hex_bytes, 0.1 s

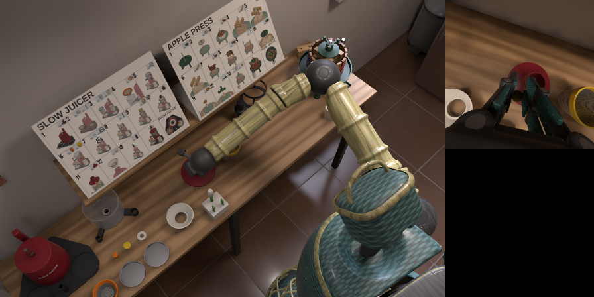R -200 1433 739, -29 90 34, 76 0 65, 19. Base. Camera 2323, -5 87 50, 100 5 0

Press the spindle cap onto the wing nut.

81B9227AC8018057F6EEB800800800
